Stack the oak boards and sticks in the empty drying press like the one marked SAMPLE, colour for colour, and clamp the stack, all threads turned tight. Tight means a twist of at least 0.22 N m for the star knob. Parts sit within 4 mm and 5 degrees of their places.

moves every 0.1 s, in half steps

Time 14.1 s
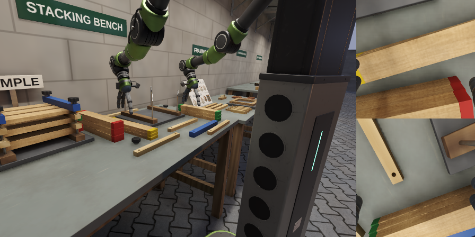C516 R524558549500600500442500581126t500425646i512574647m488574647e561471497 L434558485500600500558500419126t500575645i512426647m488426647e471471433

R502498496 L502498496t500499500i500501500m500501500
R502494504502504502500 L500496500504502504500t500491500i500509500m500509500
R504490514506510502500 L496496504512504508500t500488500i500512500m500512500
R513480536514526506500 L490492512524510518500t500489500i500511500m500511500
R525470559524542508500 L484490520537516529500t500489500i500511500m500511500
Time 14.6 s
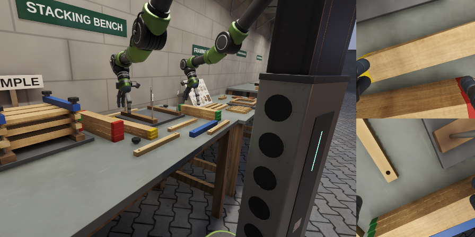C516 R524556553499600505449495586126t500425646i512574647m488574647e562472497 L432557486494599508555510417107t500562646i512439647m488439647e474475429

R550460577530562511500 L469482535533526531500t500489500i500511500m500511500
R578456584534578509500 L453474555520536522500t500489500i500511500m500511500
R606458576532590509500 L434466579508546522500t500489500i500511500m500511500
R627464563528594507500 L420464596507554526500t500496500i500503500m500503500
R641470541522594504500 L418460598507562532500t500485499i500512500m500512500
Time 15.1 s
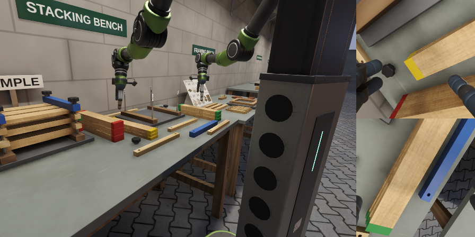C516 R543548569503596527505473596126t500425646i512574647m488574647e576481493 L420552501481595526525530408079t500548646i512452647m488452647e474473432

R652474517518594502500 L420456592503568534500t500498500i500501500m500501500
R656476493514592502500 L439450565495570532500t500486498i500512499m500512499
R657478475512592502500 L463448531487570528500t500504500i500498500m500498500
R653480459510592502500 L498452484478570518500t500504500
R647480445506592502500 L531454443466568507500i500495500m500495500
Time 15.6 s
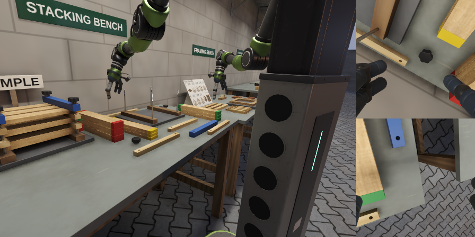C516 R576544567520594528564466569126t500425646i512574647m488574647e591491480 L411542511479593530471523407070t500544645i512457647m488457647e472466439

R641480433504594504500 L556458407458564495500
R636478423502594506500 L570460387452560485500
R626478413502598508500 L579464380454556481500
R616474404502600510500 L581466376460554479500
R604470396502604512500 L578468382470550483500
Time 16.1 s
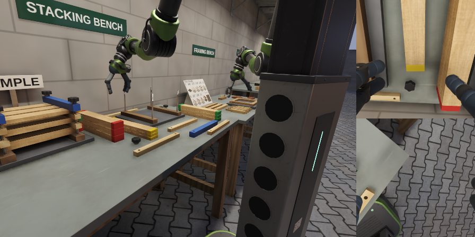C516 R604539550528595512595470510126t500425646i512574647m488574647e600496462 L426535488496600505435502424073t500545645i512455647m488455647e482482425

R592464392502606516500 L570472391482546490500
R578458394504610522500 L558478413490536496500
R564450399505614528500 L541484437496526498500
R548446413507610530500 L525490463498516498500
R533444433509600530500
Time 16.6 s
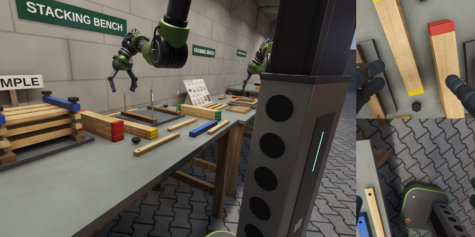C516 R618531531515599498580486442126t500425646i512574647m488574647e599498443 L435531473500600500420500440073t500545645i512455647m488455647e492491410

R521452452509580526500
R511462470510558520500 L500500496
R506474484506534514500
R504486492504516506500
R502494496502506502500
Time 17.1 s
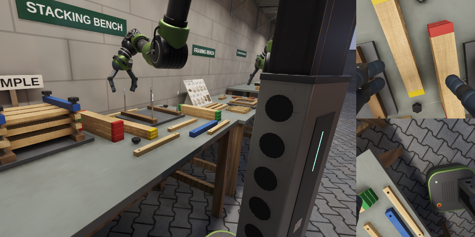C516 R620523525500600500551500414126t500425646i512574647m488574647e596498436 L436531473500600500419500441073t500545645i512455647m488455647e492492410

hold
hold
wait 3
R502498496
hold
hold
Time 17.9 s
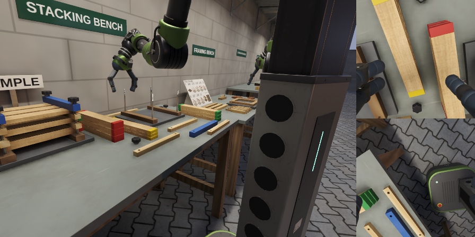C516 R620523525500600500551500414126t500425646i512574647m488574647e596498436 L436531473500600500419500441073t500545645i512455647m488455647e492492410

R500500496
hold
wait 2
B503499503
B511495509
B521489518
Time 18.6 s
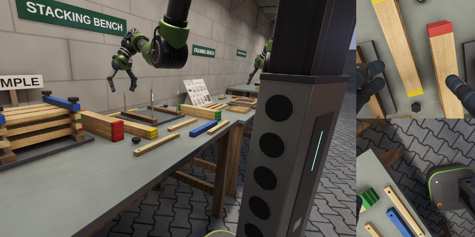C516 R618523526500600501552501415126t500425646i512574647m488574647e595498438 L435530472500600500420500440073t500545645i512455647m488455647e491492411

B532484527
B541480534
B549477540
B554475544
B556475546
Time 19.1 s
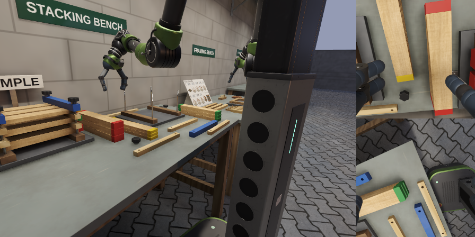C516 R599523553500600500561500421126t500425646i512574647m488574647e584498466 L422530479500600500428500431073t500545645i512455647m488455647e485491425

B555475547
B553476545
B549477542
B543480536
B535484530
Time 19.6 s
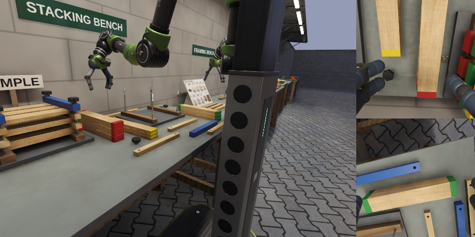C516 R562523590500600500574500433126t500425646i512574647m488574647e566498497 L401531485500600500441500419073t500545645i512455647m488455647e474492441

B526488521
B515493512
hold
hold
hold
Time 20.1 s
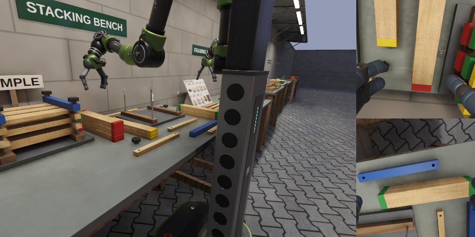C516 R552523597500600500577500436126t500425646i512574647m488574647e560498504 L396531485500600500444500417073t500545645i512455647m488455647e471492445

hold
hold
hold
hold
hold
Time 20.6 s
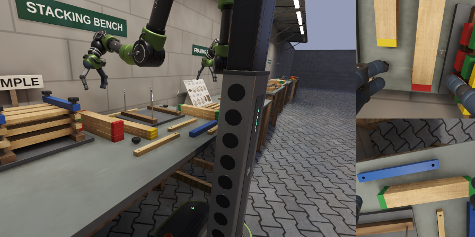C516 R552524597500600500577500436126t500425646i512574647m488574647e560498505 L396531486500600500444500417073t500545645i512455647m488455647e471491445

hold
L510506486
L514518476
L527542459
L537562445
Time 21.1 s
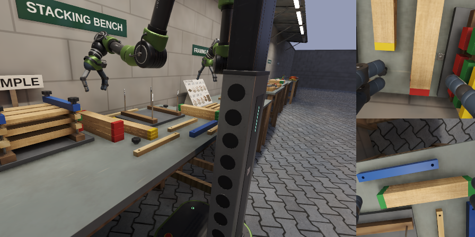C516 R552523597500600500577500436126t500425646i512574647m488574647e560498505 L398533482500600500444500417073t500545645i512455647m488455647e473493443

L539586445
L533598455
L521586472
L510566486
L502536496
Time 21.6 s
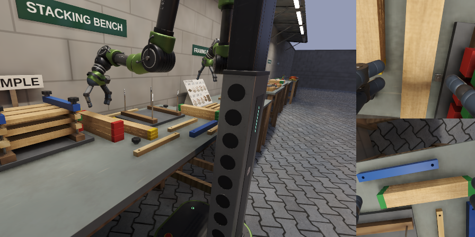C516 R552523596500600500577500436126t500425646i512574647m488574647e560498505 L404551474500600500444500417073t500545645i512455647m488455647e481496435

R500500500 L500518498
hold
hold
hold
L502498498
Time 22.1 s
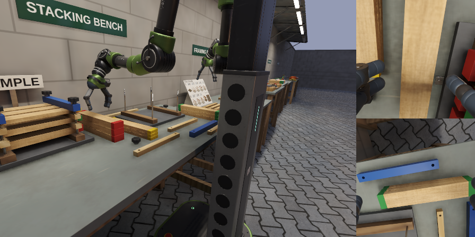C516 R552523597500600500577500436126t500425646i512574647m488574647e560498505 L404553474500600500444500417073t500545645i512455647m488455647e481496435

hold
L500500500
L496510500
L492524500500500502500
L488546500
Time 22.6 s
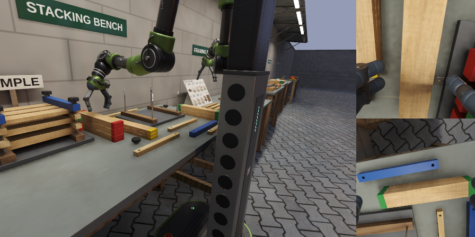C516 R552523597500600500577500436126t500425646i512574647m488574647e560498505 L403556475500600500444500417073t500545645i512455647m488455647e481496436

L488560500t500496500i500504500m500504500
L490560500t500495500i500505500m500505500
L496548500t500495500i500505500m500505500
L500528500t500495500i500505500m500505500
L502514498t500495500i500505500m500505500
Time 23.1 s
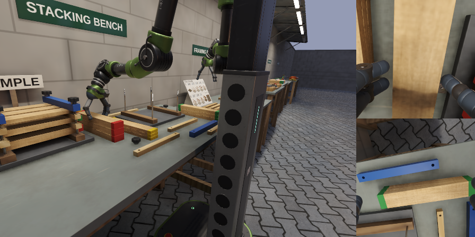C516 R552523597500600500577500436126t500425646i512574647m488574647e560498505 L401566475500600500444500417061t500539646i512461647m488461647e479495437

Lt500495500i500505500m500505500
Lt500495500i500505500m500505500
Lt500499500i500505500m500505500
Lt500501500i500505500m500505500
Lt500495499i500503499m500503499
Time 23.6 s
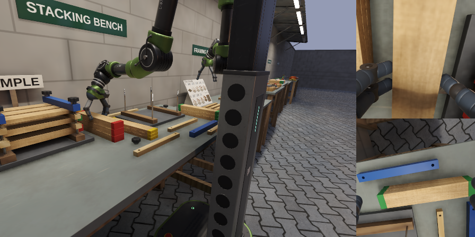C516 R552523597500600500577500436126t500425646i512574647m488574647e560498505 L401566475500600500444500417053t500537646i512467647m488467647e479495437

Lt500485497i500508498m500508498
Lt500476494i500514497m500514497
Lt500477494i500516497m500516497
L502490498t500477493i500518496m500518496
L502478498t500478494
L502452500
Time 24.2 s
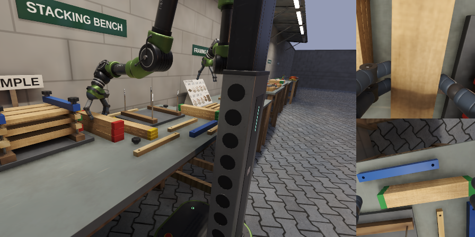C516 R552523597500600500577500436126t500425646i512574647m488574647e560498505 L401566475500600500444500417049t500533645i512467646m488467646e479495437

L504420504
L514386510500508500500
L528364523500518500500
L547364541500532500500
L569382559500548500500
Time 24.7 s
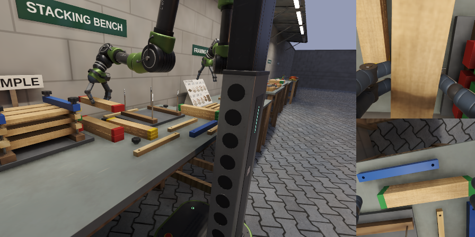C516 R552523597500600500577500436126t500425646i512574647m488574647e560498505 L405544478499600500437499422049t500533645i512467646m488467646e482496436

L586408576500560500500
L594434588500566498500
L596452596500570498500
L592462602502572498500
L586464610502572498500
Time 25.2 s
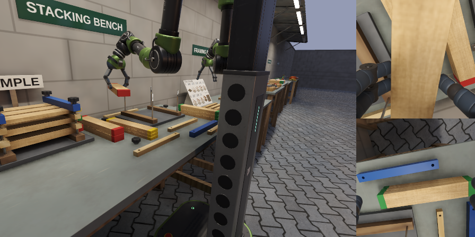C516 R552523597500600500577500436126t500425646i512574647m488574647e560498505 L422530495500600500411499454049t500533645i512467646m488467646e488497436

L578464618502570498500
L565464627502568500500
L555466635500566500500
L545470641500566500500
L537474647502564498500
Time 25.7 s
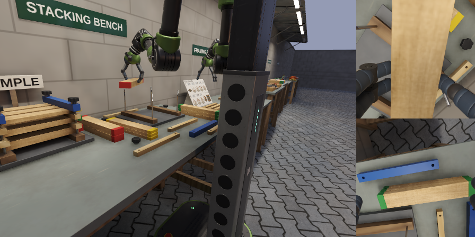C516 R552523597500600500577500436126t500425646i512574647m488574647e560498505 L437523524500600499400500508049t500533645i512467646m488467646e487494447

L531492647502562498500
L527518645502560498500
L523554633502556500500
L520590614502548500500
L514622586502536500500
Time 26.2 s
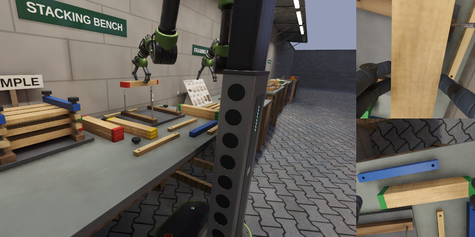C516 R552523597500600500577500436126t500425646i512574647m488574647e560498505 L442530553500600499412501548049t500533645i512467646m488467646e484488464

L511644560502526498500
L507648536502516498500
L504638518
L502612506504504500500
L500580500
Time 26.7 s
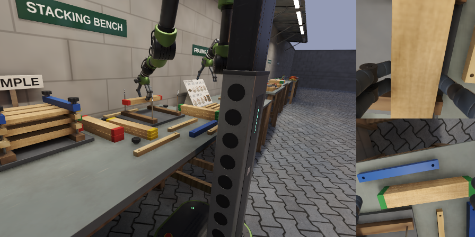C516 R552523597500600500577500436126t500425646i512574647m488574647e560498505 L444556563501600498419502559049t500533645i512467646m488467646e483483472

L498550496
hold
hold
L500498496
hold
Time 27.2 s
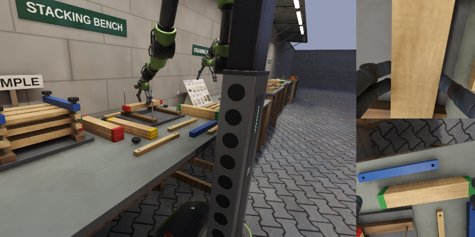C516 R552523597500600500577500436126t500425646i512574647m488574647e560498505 L444565563501600500420501559049t500533645i512467646m488467646e482482474

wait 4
L500494496
hold
hold
hold
L500506496
L502516496498500500500
L502522496
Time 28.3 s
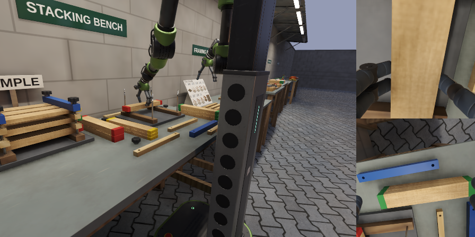C516 R552523597500600500577500436126t500425646i512574647m488574647e560498505 L444567562501600500419501559049t500533645i512467646m488467646e482481474

L502524496t500484496i500514497m500514497
Lt500494499i500505499m500505499
L500506496t500501500i500499500m500499500
Lt500502500i500498500m500498500
Lt500502500i500498500m500498500
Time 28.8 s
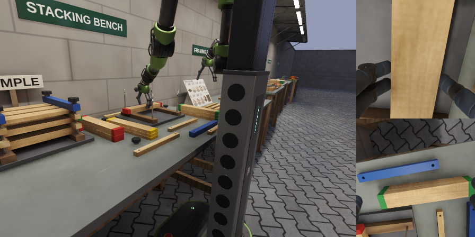C516 R552523597500600500577500436126t500425646i512574647m488574647e560498505 L444570562501600499419501559053t500535645i512465647m488465647e481480476

L500500496
Lt500501500
hold
hold
Lt500501500
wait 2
L500484498t500501501
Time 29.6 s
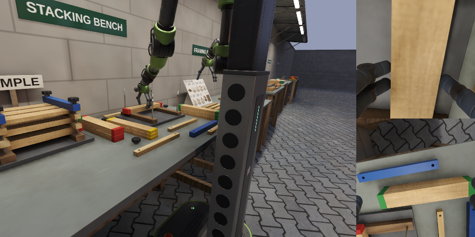C516 R552523597500600500577500436126t500425646i512574647m488574647e560498505 L444570562501600499419501559056t500537645i512464647m488464646e481480476

L500468498t500505501i500496500m500496500
L500438496t500508500i500492500m500492500
L500414486500496500500t500507500
L497396466500488500500
L493394440500478500500
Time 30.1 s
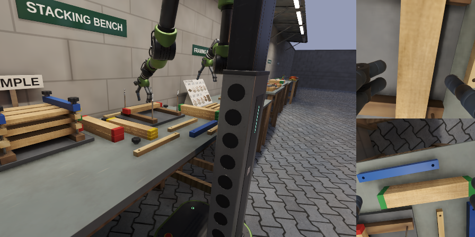C516 R552523597500600500577500436126t500425646i512574647m488574647e560498505 L444557561500600499418501557071t500545646i512457647m488457647e483484470

L486420404500464500500
L481452374500450500500
L475482349500440500500
L471500339500436500500
L465510335498432500500
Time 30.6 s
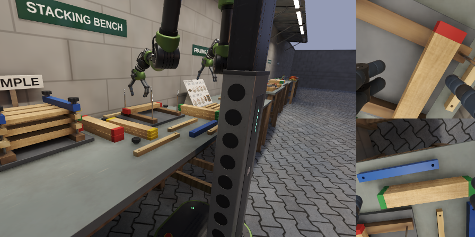C516 R552523597500600500577500436126t500425646i512574647m488574647e560498505 L440547536501600500404501527072t500545646i512456646m488456646e487494450

L459514337498430502500
L447514341498426502500
L437514347498424502500
L425514354498422500500
L413516360498420500500
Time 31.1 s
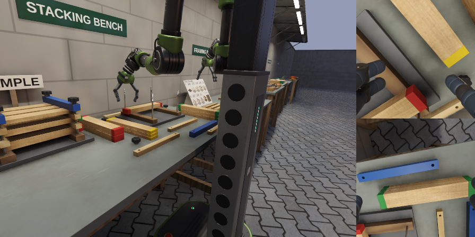C516 R552523597500600500577500436126t500425646i512574647m488574647e560498505 L428550504500600500403501475072t500545646i512456646m488456646e490497434

L403516370498418500500
L394516378498418502500
L398518392498424502500
L408524406498434502500
L431546431498450502500
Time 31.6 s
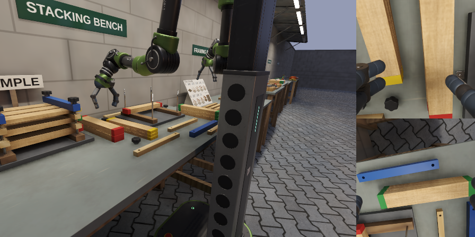C516 R552523597500600500577500436126t500425646i512574647m488574647e560498505 L408554480501600501431501427072t500545646i512456646m488456646e484497434

L453564453498466502500
L477566474
L490552488
L498530496
L500514498
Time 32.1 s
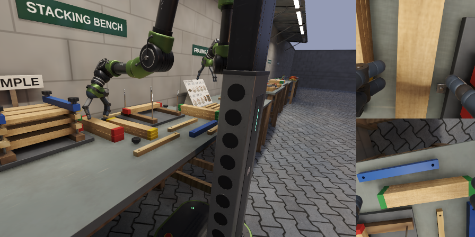C516 R552523597500600500577500436126t500425646i512574647m488574647e560498505 L402565474500600500443500418072t500545646i512456646m488456646e480496436

hold
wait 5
L502500500
hold
hold
hold
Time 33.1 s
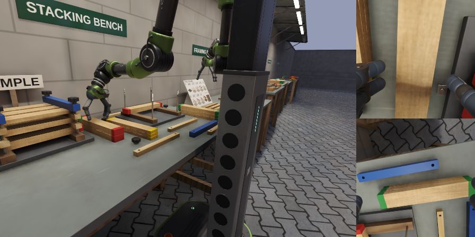C516 R552523597500600500577500436126t500425646i512574647m488574647e560498505 L402566474500600500443500418072t500545646i512456646m488456646e480496436

L502506498
L502514500
L502528500502500500500
L502536500t500496500i500504500m500504500
L502538498t500495500i500505500m500505500
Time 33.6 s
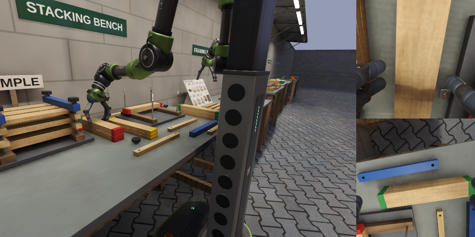C516 R552523597500600500577500436126t500425646i512574647m488574647e560498505 L402570474500600500443500418071t500544646i512457647m488457646e479495437

L502530498t500495500i500505500m500505500
Lt500495500i500505500m500505500
L502508498t500495500i500505500m500505500
Lt500495500i500505500m500505500
Lt500495500i500505500m500505500
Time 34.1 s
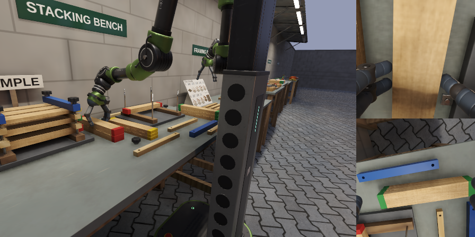C516 R552523597500600500577500436126t500425646i512574647m488574647e560498505 L402574474500600500443500418055t500536646i512465647m488465647e478495437

Lt500499500i500505500m500505500
Lt500501500i500505500m500505500
Lt500495499i500503500m500503500
Lt500485497i500508499m500508499
Lt500476494i500514497m500514497
Lt500476493i500516496m500516496
L500490498i500518496m500518496
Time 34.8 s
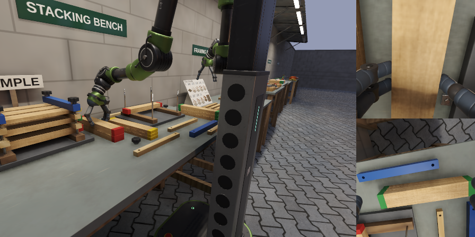C516 R552523597500600500577500436126t500425646i512574647m488574647e560498505 L402574474500600501443500418049t500533645i512467647m488467647e478495437

L502478498
L504452502t500478494
L510422506500504500500
L528406515500514500500
L551410529500528500500
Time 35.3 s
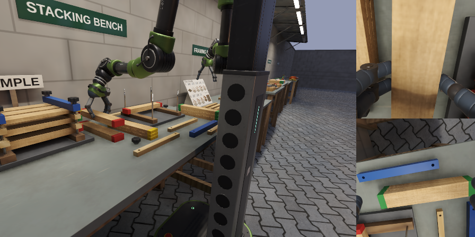C516 R552523597500600500577500436126t500425646i512574647m488574647e560498505 L404562476500600500439500421049t500533645i512467647m488467647e481496436

L577434546500544500500
L599460562500558500500
L610480576500566500500
L614490586500570500500
L610494594500572498500
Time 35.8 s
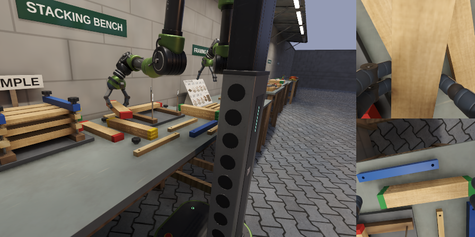C516 R552523597500600500577500436126t500425646i512574647m488574647e560498505 L425555490500600500412499453049t500533645i512467647m488467647e492498430

L604496602502572498500
L598496608502572498500
L592496616502572498500
L586494622502570498500
L577494628502570498500
